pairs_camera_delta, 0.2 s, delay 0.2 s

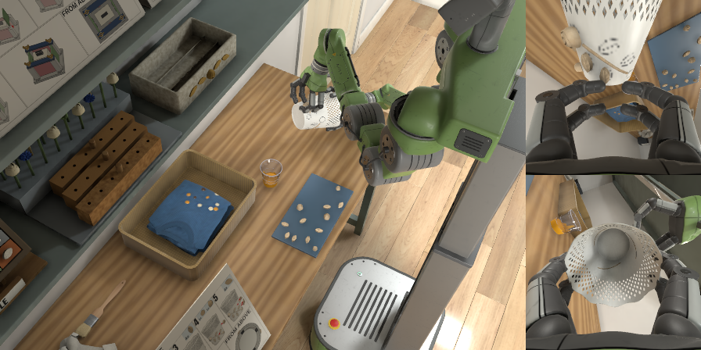R 227 -226 2028, -89 23 -40, 4 -82 -57, 112, tips 18 -65 147, 18 64 147, -18 64 147, -18 -62 147. L 128 -225 1929, -32 70 64, 49 70 -52, 20, tips 18 18 131, 18 -18 131, -18 -18 130, -18 18 131. Base. Camera 1606, 3 -62 -78

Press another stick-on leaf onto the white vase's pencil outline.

R: position x=+0 y=+0 z=+0 rotation rx=+0.0 ry=-0.1 rz=+0.1 grip=-15 thumb thumb_x=-1 thumb_y=+30 thumb_z=+3 index index_x=+2 index_y=-39 index_z=+1 middle middle_x=+2 middle_y=-40 middle_z=+1 ring ring_x=+2 ring_y=+38 ring_z=+1 | L: position x=+1 y=+5 z=+4 rotation rx=-0.2 ry=+0.0 rz=-0.1 thumb thumb_x=+0 thumb_y=+0 thumb_z=+0 index index_x=+0 index_y=+0 index_z=+0 middle middle_x=+0 middle_y=+0 middle_z=+0 ring ring_x=+0 ring_y=+0 ring_z=+0 | base forward=+0 left=+0 turn_left=+0.0
